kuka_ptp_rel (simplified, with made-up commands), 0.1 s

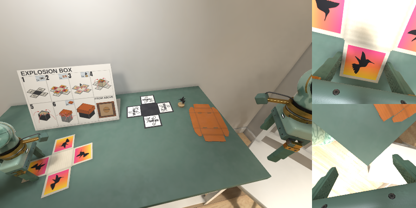R joints 101 80 -86 126 131 -115 18, 386 -362 980, 1 0 -100, 91 -41 1, 110. L joints 35 84 -48 107 102 -85 -21, 382 471 812, 0 0 -100, -93 -37 0, 84. Torso joints 283. Base. Camera 172 -1 1325, 75 -1 -66, -1 -100 0

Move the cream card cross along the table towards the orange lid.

L: PTP_REL {A1 0.21, A2 0.28, A3 0.15, A4 0.36, A5 0.40, A6 -0.39, A7 0.26}
L: GRIP(75.8)
